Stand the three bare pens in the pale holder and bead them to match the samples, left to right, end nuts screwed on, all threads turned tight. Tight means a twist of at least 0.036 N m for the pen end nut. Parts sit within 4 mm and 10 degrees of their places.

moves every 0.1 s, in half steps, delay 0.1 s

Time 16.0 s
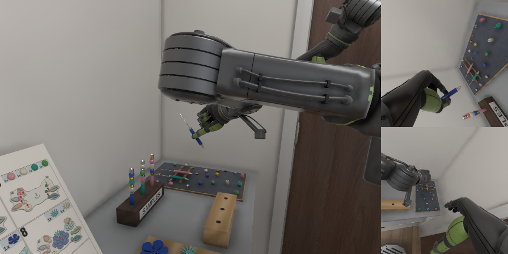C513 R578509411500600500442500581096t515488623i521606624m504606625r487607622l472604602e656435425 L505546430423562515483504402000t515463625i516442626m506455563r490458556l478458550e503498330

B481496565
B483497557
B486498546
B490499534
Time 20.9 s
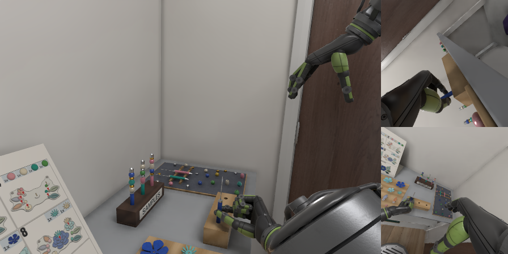C513 R575509386500600500420500561096t515488623i521606624m504606625r487607622l472604602e646435423 L520582379411498546454501411000t515463625i516442626m506455563r490458556l478458550e529532283

L503518500
L503510500
hold
hold
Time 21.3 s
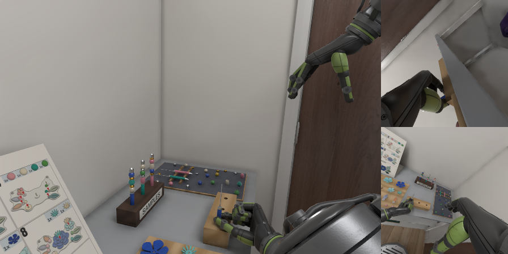C513 R575509386500600500420500561096t515488623i521606624m504606625r487607622l472604602e646435423 L520587379411498546454501411000t515463625i516442626m506455563r490458556l478458550e530535284

hold
Lt500496499i501504499
Lt501500500i500501500
Lt500502500i500498500
Lt500504500i499496500
Lt500510499i499491499m500500502r500501502l500501501
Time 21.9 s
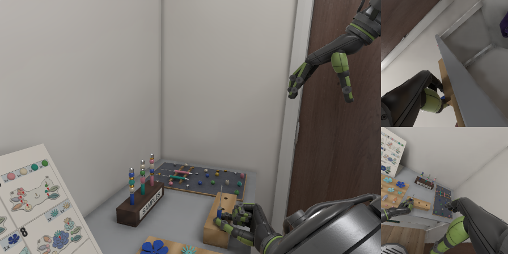C513 R575509386500600500420500561096t515488623i521606624m504606625r487607622l472604602e646435423 L520587379411499546454501411002t515465625i516441626m506455563r490458556l478458550e530535284

Lm500501506r500502506l501502505
Lt500506500i500495500m500501504r500500505l500501504
Lt500501500i500499500m500501507r500501503l501502504
Lr500500502l500501504
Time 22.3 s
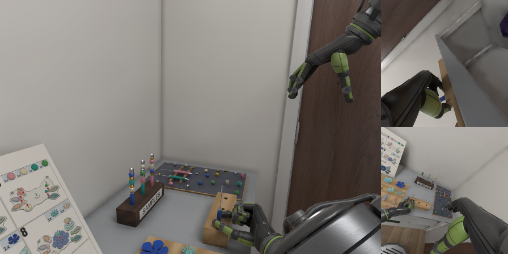C513 R575509386500600500420500561096t515488623i521606624m504606625r487607622l472604602e646435423 L520587379411499546454501411015t515474624i515433625m506456567r490459561l478460554e530535284

Lm500500505r500500502l501501504
L507498500r500500502
L514496495m500500502r500500502
L525492490r500500502l500500501
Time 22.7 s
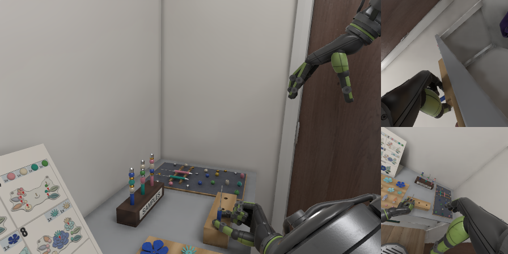C513 R575509386500600500420500561096t515488623i521606624m504606625r487607622l472604602e646435423 L520587379411499546454501411014t515473624i515433625m506456573r490459563l479461558e530536284

L534484483r500500502
L534466483500500500500
L529444486498500497500
L520434493497500492500r500500501e504460468
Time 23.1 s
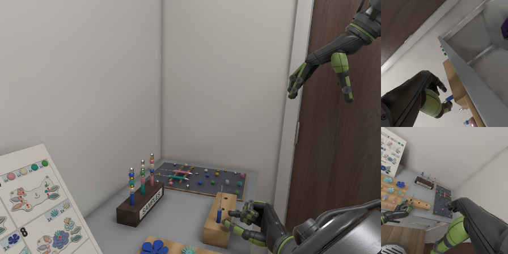C513 R575509386500600500420500561096t515488623i521606624m504606625r487607622l472604602e646435423 L526584375411499546454501411014t515473624i515433625m507457574r490460565l479461559e531535280

L512440496496500491500e503460473
L506458498
L503480500499500498500
L501492502
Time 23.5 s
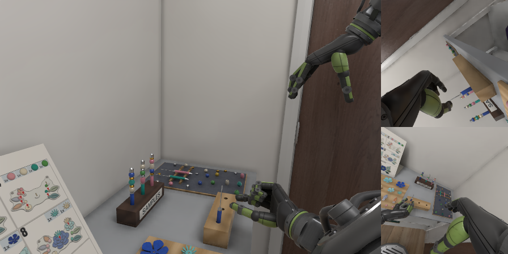C513 R575509386500600500420500561096t515488623i521606624m504606625r487607622l472604602e646435423 L529572374411505546454501411014t515473624i515433625m507457574r490460566l479461559e532527274

hold
hold
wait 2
L504500502
hold
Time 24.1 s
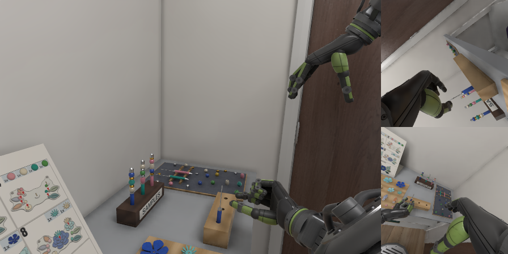C513 R575509386500600500420500561096t515488623i521606624m504606625r487607622l472604602e646435423 L529571374411505545455501411014t515473624i515433625m507457574r490460566l479461559e532527274

hold
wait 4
L492464503
L479432505498500497500
L464420511496498491500
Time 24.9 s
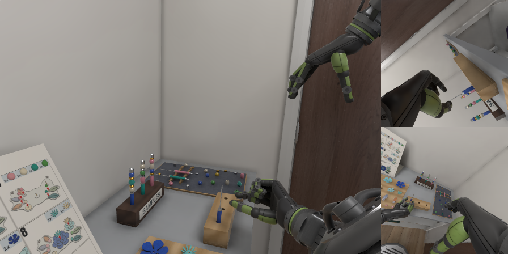C513 R575509386500600500420500561096t515488623i521606624m504606625r487607622l472604602e646435423 L528569375411505545455501411014t515473624i515433625m507457574r490460566l479461559e532526273

L450422516492494486500
L443442517489492478500
L441464518489490471500
L444482518488488467500e486462515
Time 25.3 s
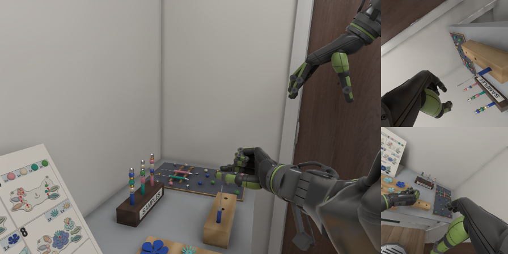C513 R575509386500600500420500561096t515488623i521606624m504606625r487607622l472604602e646435423 L518554377411517541458501409014t515473624i515433625m507457574r490460566l479461559e534516268

L451492518488488467500
L456498514488488467500
L461500511490488465500
L463502510490488465500
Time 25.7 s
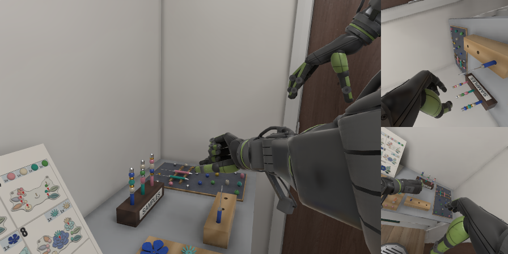C513 R575509386500600500420500561096t515488623i521606624m504606625r487607622l472604602e646435423 L506553381415543531467503406014t515473624i515433625m507457574r490460566l479461559e531509272

L464502511491490464500
L465504510493490466500
L467504509493488466500
L468506511494488465500
